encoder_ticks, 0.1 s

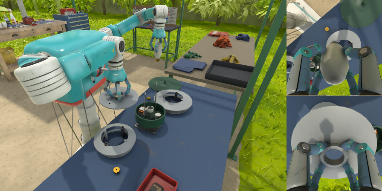R joints 93 59 -68 127 106 -91 55, 338 -164 296, 2 -1 -100, 84 54 1, 45, tips 0 -28 122, 27 0 122, 0 31 122, -31 0 122. L joints 97 79 -69 110 -67 99 143, 401 299 373, 0 0 -100, 4 100 0, 45, tips 0 29 122, 29 0 122, 0 -29 122, -29 0 122. Torso joints 448. Base. Camera 629 -704 679, -26 80 -54, 95 31 1
3109,2721,1277,3491,3249,1013,2676,45,0,-28,122,27,0,122,0,31,122,-31,0,122,3153,2943,1259,3305,1286,3177,3675,45,0,29,122,29,0,122,0,-29,122,-29,0,122,448,0,0,2048

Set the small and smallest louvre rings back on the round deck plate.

3145,2644,1276,3399,3256,992,2672,30,0,5,101,-14,1,93,-3,-16,87,16,1,88,3154,2943,1259,3305,1286,3177,3675,30,1,0,107,-15,-1,94,9,13,93,5,-2,102,448,0,0,2048
